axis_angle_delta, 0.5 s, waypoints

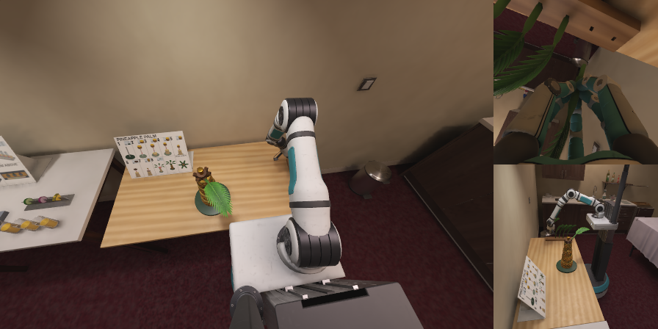R 599 -237 936, -6 -71 -70, 82 -44 37, 8, tips 0 -11 147, 14 -5 146, 7 10 147, -7 11 147, -11 -3 146. Base. Camera 14 176 1786, 55 -8 -83, -14 -99 0

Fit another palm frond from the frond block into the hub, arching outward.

position: -1.0 4.9 11.9; rotation: -0.20 -0.75 -0.63 15.3; gripper: 0.7; thumb: 0.0 1.8 -1.2; index: -2.0 0.7 -1.2; middle: -1.5 -2.1 -1.8; ring: 1.4 -2.3 -1.7; little: 2.3 0.7 -1.5
base: 0.0 0.0 0.0
